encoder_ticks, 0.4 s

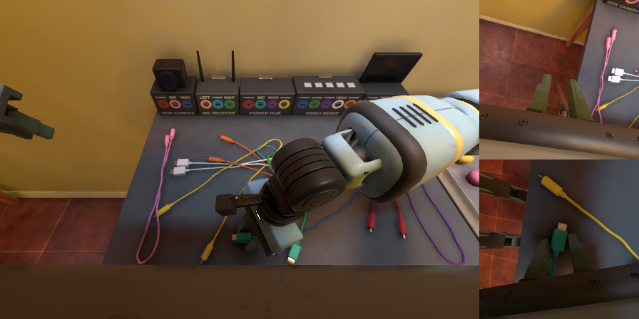R joints 119 28 -101 134 85 -62 -7, 288 -16 22, -14 32 -94, 92 39 0, 29. L joints 151 79 -101 132 -88 89 -127, 418 348 186, 35 0 -94, 1 -100 0, 25. Torso joints 386. Base. Head 0 55. Camera 194 0 428, 57 0 -82, 0 -100 0
3397,2367,902,3576,3015,1343,1966,29,3770,2951,894,3551,1050,3061,604,25,386,0,0,2048,2049,2677

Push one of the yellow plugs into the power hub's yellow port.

3391,2368,896,3579,2996,1346,1988,48,3770,2951,894,3551,1050,3061,604,25,386,0,0,2048,2049,2676
